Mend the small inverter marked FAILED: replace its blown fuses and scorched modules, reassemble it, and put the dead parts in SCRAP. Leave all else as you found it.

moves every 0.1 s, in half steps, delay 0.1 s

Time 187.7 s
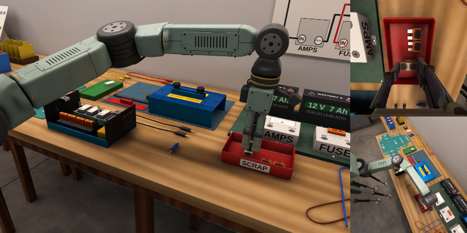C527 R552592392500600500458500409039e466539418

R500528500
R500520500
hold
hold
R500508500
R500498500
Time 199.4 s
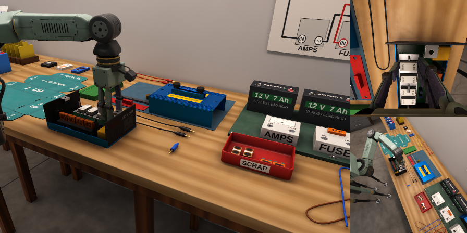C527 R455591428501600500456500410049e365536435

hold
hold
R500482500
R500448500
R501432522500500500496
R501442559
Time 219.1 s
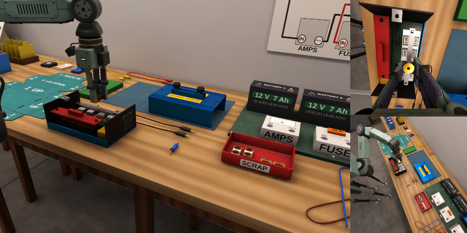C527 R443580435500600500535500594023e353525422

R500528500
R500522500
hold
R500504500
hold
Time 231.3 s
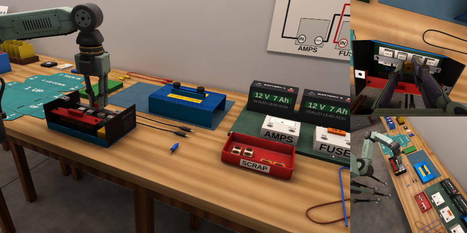C527 R442585435500600500589500455023e354541430

R502500501500618500500e501494498
R502500501500618500500e502500501
R502500501500620500500e500498500
R502500501501618498500e503504502
R503502499501618498500e498500499
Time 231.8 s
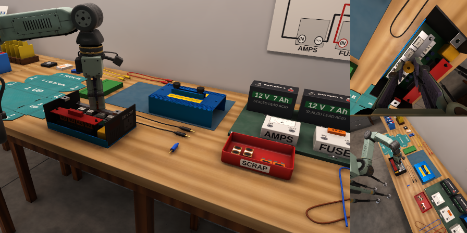C527 R442585435500600500509500400023e354541430

R503502499501620498500e500500500
R503502499501620498500e500502500
R501502498501618498500e499492494
R501502498501618498500e499498497
R501502498501618498500e498500499
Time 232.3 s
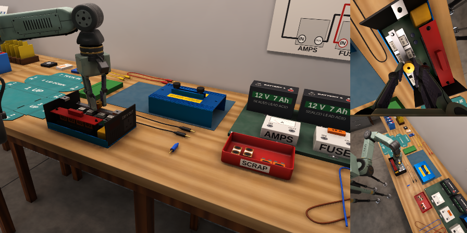C527 R443585435500600500409500459023e354541430

R501502498501618498500e498500499
R501502498501620498500e496506500
R501502498501620498500e497502498
R500502500500620500500e499506502
R500502500500620500500
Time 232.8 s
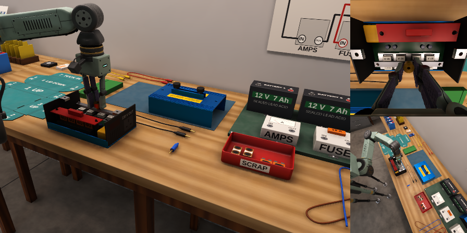C527 R443586435500600500424500565023e354541430

R500502500500610500500
R500502500500570500500
hold
hold
hold
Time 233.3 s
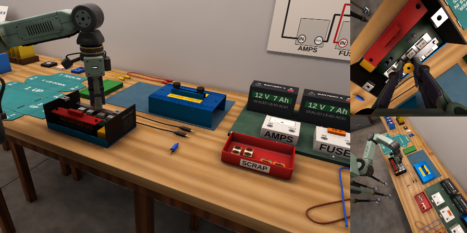C527 R443586435500600500467500594023e355548433

R500502500500450500510
R500502500500400500508e486454480
R498500499500382500500
R498498499500380500500
R500500500498382499500e492444471
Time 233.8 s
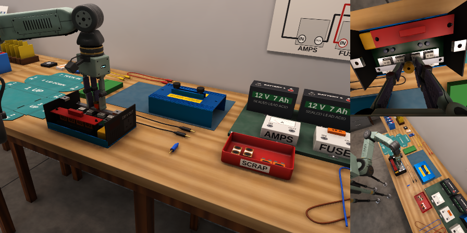C527 R443586435500600500408500540031e353537429

R500500500499382497500e495452474
R500498500500380500500e497474486
R500500500500382500500e501504503
R502500501500382500500e497510505
R500500500500382500500e498500499
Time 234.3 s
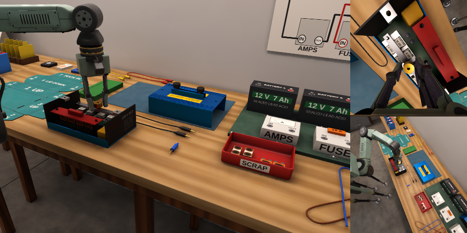C527 R443586435500600500417500444031e353531426

R500500500500382500500e498498499
R500500500498380499500e498500499
R500500500498382499500e498500499
R499500502500380500500e500500500
R500500500500382500500e501496498
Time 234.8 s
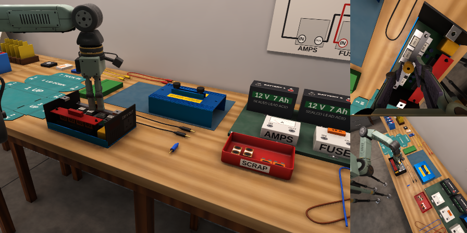C527 R443586435500600500525500403031e353531425

R500500500500380500500e500500500
R500500500500382500500e500510504
R500500500500382500500e501498498
R500500500500382500500e501496498
R500500500500380500500e501504503
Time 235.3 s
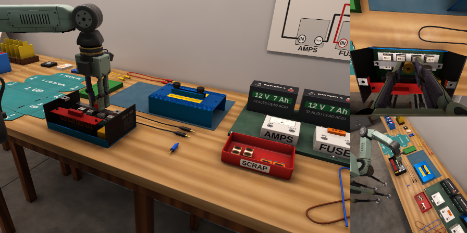C527 R443586435500600500598500481031e353531425

R500500500498380499500e501496498
R500500500498382499500e500500500
R500500500500382500500e500492496
R500502500500398500469e502502501
R500500500500482500500
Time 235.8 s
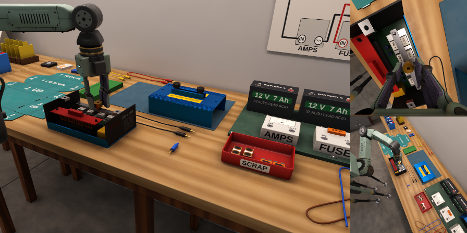C527 R443586435500600500563500578031e353531425

R500500500500570500500e503550525
R500500500500610500500
R502500501500620500500e506536518
R502500501500618500500e504518509
R502500501500620500500e497502501
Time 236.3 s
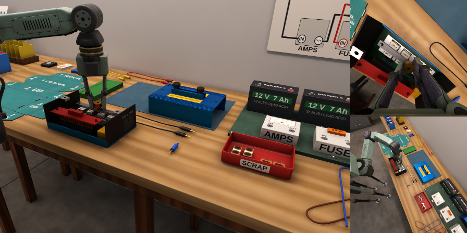C527 R442586435500600500600500510023e353540430

R502500501501620498500e502504501
R502500501501620498500e500502500
R502500501501618498500e503498499
R503500499501618498500e500502500
R503500499501620498500e503498499
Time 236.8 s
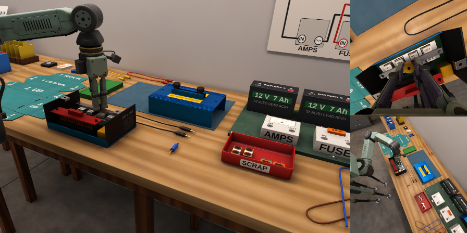C527 R442586435500600500541500409023e354541430

R503500499500618500500e501504503
R501500498501618498500e501498498
R501500498501622498500e498500499
R501500498500618500500e500498500
R501500498500618500500e496490495
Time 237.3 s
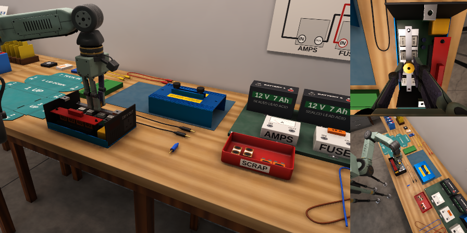C527 R443586435500600500436500423023e354541430

R501500498501618498500e498502499
R501500498501618498500e498500499
R501500498501618498500e499496497
R500500500501618498500e500504500
R500500500500618500500e498500499
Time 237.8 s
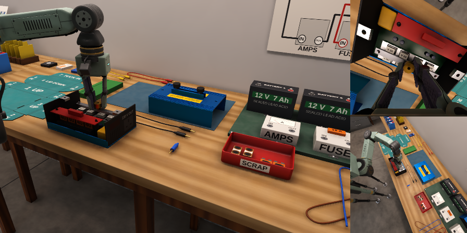C527 R443586435500600500403500525023e354541430

R500500500501618498500e499508502
R500500500501620498500
R500500500500610500500
R500500500500568500500
hold
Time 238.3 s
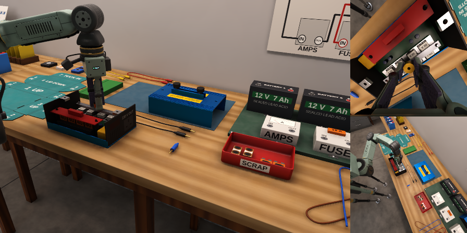C527 R443586435500600500465500594023e355548433

hold
R499500502500500500500
hold
R499500502500492500510
R499500502500450500509
R500500500500406500500e491452480
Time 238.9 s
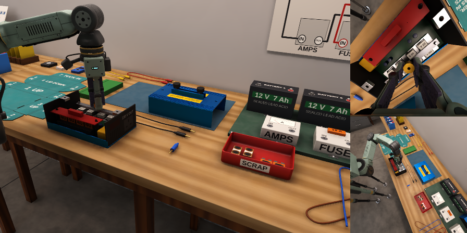C527 R443586435500600500460500592025e355548433

R500500500500384500500
R500500500500382500500
R500500500500380500500
R501498498499384497500
R500498500499382497500e496474483
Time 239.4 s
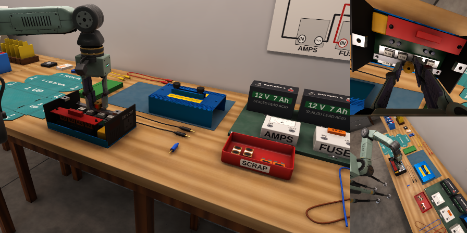C527 R443586435500600500400500497032e353531426

R500500500500380500500e497502501
R500500500500382500500e501510506
R500500500500382500500e500500500
R500500500498380499500e500500500
R500500500498380499500e500500500
